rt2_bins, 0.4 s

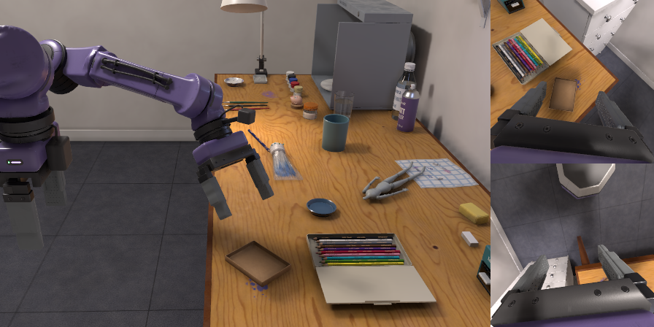R 440 -196 227, 0 0 -100, 0 100 0, 94. L 723 -13 139, 41 -49 -77, -76 -65 0, 94. Camera 681 -756 591, 5 89 -45, 100 -4 2

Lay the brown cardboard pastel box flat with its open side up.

1 128 128 128 128 128 128 0 128 128 128 128 128 128 0
